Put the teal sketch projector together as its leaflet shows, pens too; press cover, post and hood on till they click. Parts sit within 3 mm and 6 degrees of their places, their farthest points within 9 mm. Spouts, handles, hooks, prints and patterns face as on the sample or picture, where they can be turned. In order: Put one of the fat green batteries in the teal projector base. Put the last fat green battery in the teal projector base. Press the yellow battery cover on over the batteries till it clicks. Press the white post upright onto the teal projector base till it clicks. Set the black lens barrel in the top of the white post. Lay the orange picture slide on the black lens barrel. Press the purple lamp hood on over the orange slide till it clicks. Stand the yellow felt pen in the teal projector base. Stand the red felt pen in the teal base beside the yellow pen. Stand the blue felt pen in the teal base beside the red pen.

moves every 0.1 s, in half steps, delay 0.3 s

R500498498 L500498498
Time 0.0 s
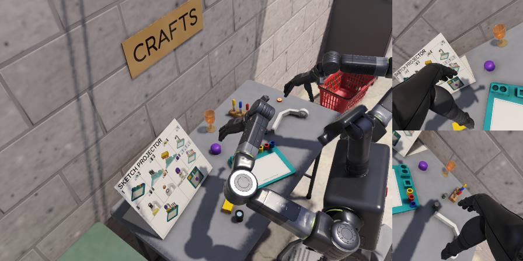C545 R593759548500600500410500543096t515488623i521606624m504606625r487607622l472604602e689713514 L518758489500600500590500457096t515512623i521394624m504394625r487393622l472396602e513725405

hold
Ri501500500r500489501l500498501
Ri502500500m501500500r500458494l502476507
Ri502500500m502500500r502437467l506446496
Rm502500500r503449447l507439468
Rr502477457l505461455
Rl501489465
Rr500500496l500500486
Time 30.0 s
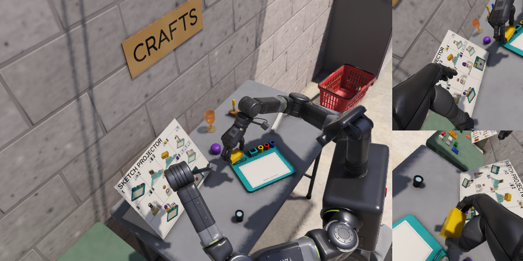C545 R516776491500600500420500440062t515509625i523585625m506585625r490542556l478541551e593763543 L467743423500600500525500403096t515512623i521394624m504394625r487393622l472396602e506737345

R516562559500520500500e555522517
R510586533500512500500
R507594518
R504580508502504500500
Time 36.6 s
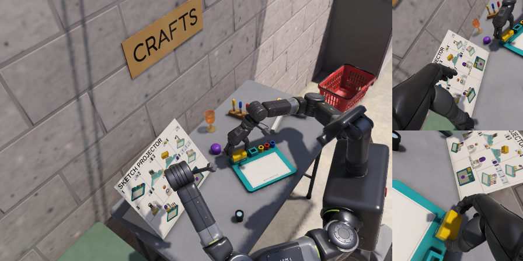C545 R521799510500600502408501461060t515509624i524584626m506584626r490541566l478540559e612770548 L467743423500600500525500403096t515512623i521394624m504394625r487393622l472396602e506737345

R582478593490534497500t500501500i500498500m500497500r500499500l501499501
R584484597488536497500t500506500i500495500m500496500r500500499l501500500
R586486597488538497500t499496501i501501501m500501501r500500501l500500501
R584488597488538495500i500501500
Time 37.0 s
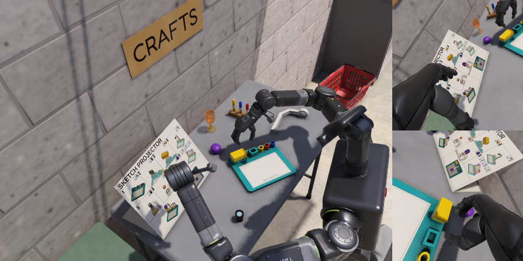C545 R533792524502600496402501478039t516521624i523576625m506576624r490540565l479539559e628765552 L467743423500600500525500403096t515512623i521394624m504394625r487393622l472396602e506737345

R584488597488536495500t500497500
R584488597490536495500
R584488595490536497500
R586490597490538497500
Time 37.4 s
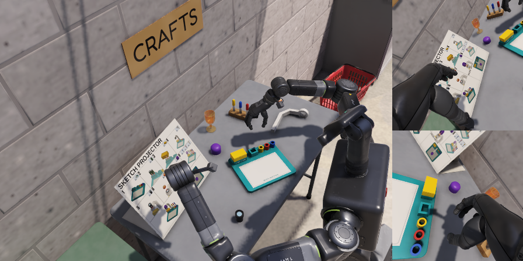C545 R549790543502599487400503503044t515518625i524576626m506576625r490540566l479539560e649758551 L467743423500600500525500403096t515512623i521394624m504394625r487393622l472396602e506737345

R584494595488536497500
R582502593490534495500
R575524584490532495500e539474480
R565546572492528496500e529488484
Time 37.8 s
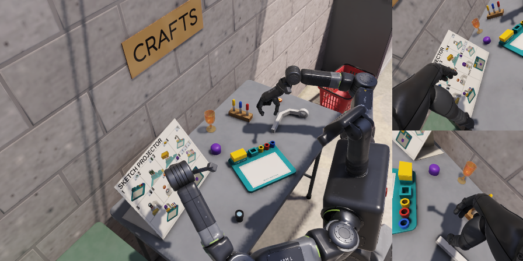C545 R566788562500598479404506528045t515517624i523577625m506576625r490540566l479539560e664748546 L467743423500600500525500403096t515512623i521394624m504394625r487393622l472396602e506737345

R545566549496520498500e515494491
R528574528498510498500
R513568511500504498500
R504548502500502500500
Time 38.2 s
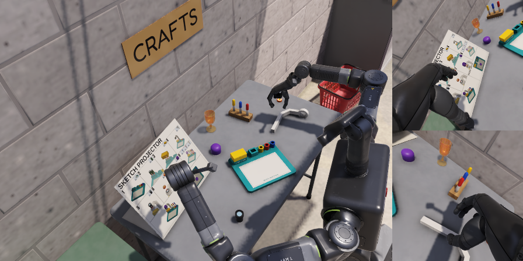C545 R579797577497596473411510545045t515517624i523577625m506576625r490540566l479539560e670744543 L467743423500600500525500403096t515512623i521394624m504394625r487393622l472396602e506737346

R502524498
hold
hold
hold
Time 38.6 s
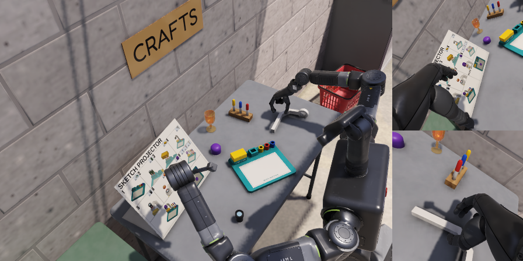C545 R580808579497596472412511547045t515517624i523577625m506576625r490540566l479539560e669745543 L467743423500600500525500403096t515512623i521394624m504394625r487393622l472396602e506737346

hold
R500498498
hold
R498498496
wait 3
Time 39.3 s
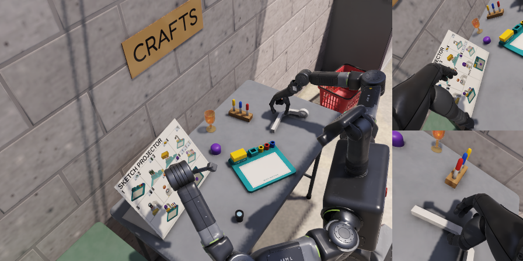C545 R580808579497596472412511547045t515517624i523577625m506576625r490540566l479539560e669745543 L467743423500600500525500403096t515512623i521394624m504394625r487393622l472396602e506737346

R502508496t500503500i500497500m500497500
R502520496t500506500i500495500m500495500
R502528496i500495500m500495500
R502528498t500505500i500495500m500495500
R502526496t500504500i500495500m500495500
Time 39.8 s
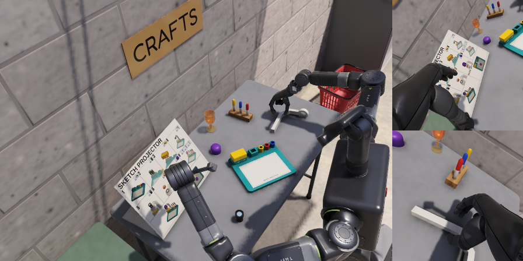C545 R580809578497596472412511547042t515518624i523575625m506575625r490540566l479539560e669745543 L467743423500600500525500403096t515512623i521394624m504394625r487393622l472396602e506737346

R502520496t500504500i500495500m500495500
R502512496t500504500i500495500m500495500
Rt500505500i500495500m500495500
R500498498t500505500i500495500m500495500
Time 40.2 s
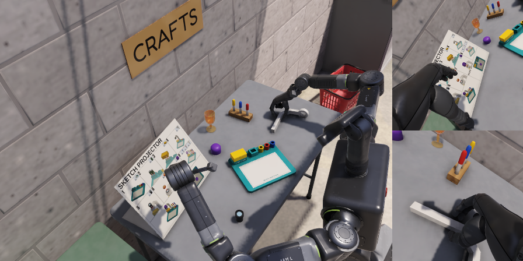C545 R580815578497596472412511547029t515525625i523569625m506568625r490540566l479539560e668746544 L467743423500600500525500403096t515512623i521394624m504394625r487393622l472396602e506737346

Rt500505500i500495500m500495500
Rt500505500i500495500m500495500
Rt499500500i500495500m500499500
Rt500507498i500497499m500497498r500500499
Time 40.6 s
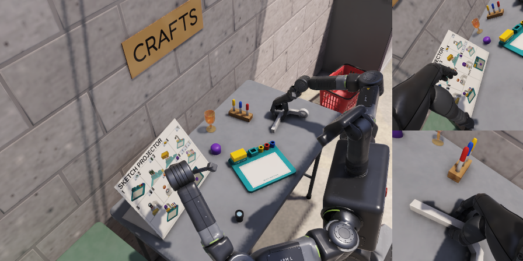C545 R580816578497596472412511547017t515530625i523562626m506562626r490540566l479539560e668746544 L467743423500600500525500403096t515512623i521394624m504394625r487393622l472396602e506737346

Rt501518494i499493497m499492496r500500497l500500498
Rt503529488i498488495m499487494
Rt504530487i497486494m499486493r500500497l501500497
Rr500500497
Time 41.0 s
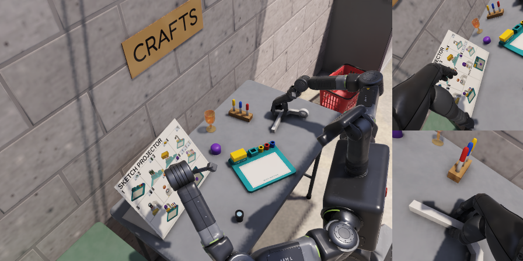C545 R580816578497596472412511547014t515531625i524560626m506560625r490540566l479539560e668746544 L467743423500600500525500403096t515512623i521394624m504394625r487393622l472396602e506737346

Ri498485494r500500497l501501498
Rt503528488i498485494r500500497l500500498
R502494498r500500497l500500498
hold
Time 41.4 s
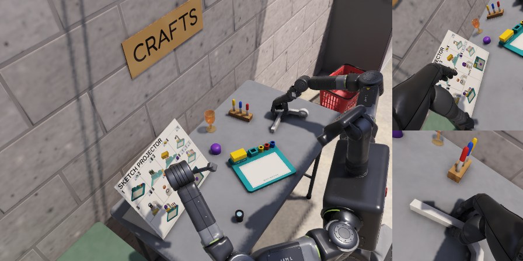C545 R580816578497596472412511547012t515533624i523560625m506560625r490540562l479539556e668746544 L467743423500600500525500403096t515512623i521394624m504394625r487393622l472396602e506737346

Rr500501497l500501498
hold
hold
R500480498r499501499l500501498
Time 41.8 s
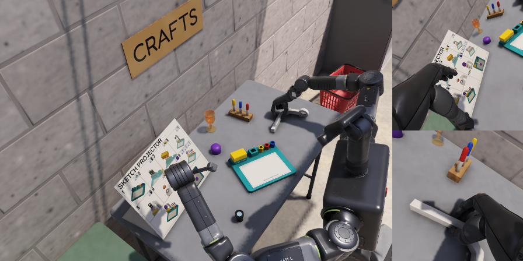C545 R580816578497596472412511547012t515533624i523560625m506560625r490540559l479540554e668746544 L467743423500600500525500403096t515512623i521394624m504394625r487393622l472396602e506737346

R500458498
R502432498
R502414498r500501499
R502408498
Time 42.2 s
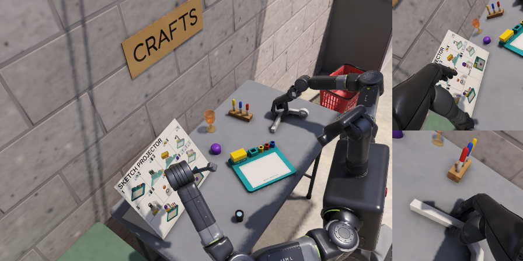C545 R580814578497596472412511547012t515533624i523560625m506560625r490542557l478541552e669745543 L467743423500600500525500403096t515512623i521394624m504394625r487393622l472396602e506737346

R500414496
R500432496
R502452496
R502472498
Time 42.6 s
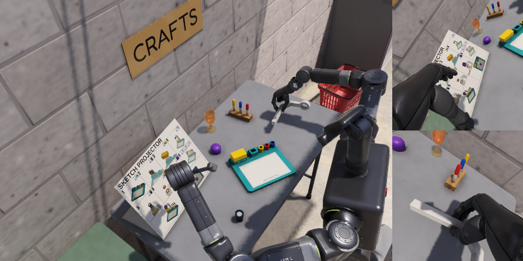C545 R580798578497596473412511547012t515533624i523560625m506560625r490542556l478542551e671743542 L467743423500600500525500403096t515512623i521394624m504394625r487393622l472396602e506737346

hold
hold
hold
hold
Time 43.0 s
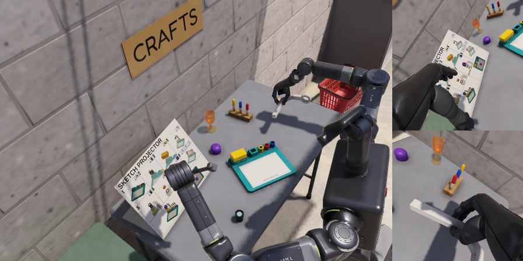C545 R580791578497596472412511547012t515533624i523560625m506560625r490542556l478542551e671743542 L467743423500600500525500403096t515512623i521394624m504394625r487393622l472396602e506737346

hold
B498506497
B494517491
B490530484
B486541479
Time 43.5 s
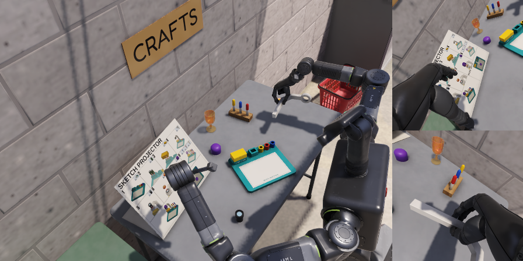C545 R580791578497596472412511547012t515533624i523560625m506560625r490542556l478542551e671743541 L467743424500600500525500403096t515512623i521394624m504394625r487393622l472396602e506737345

B483550474
B481557471
B481560469
B480561468
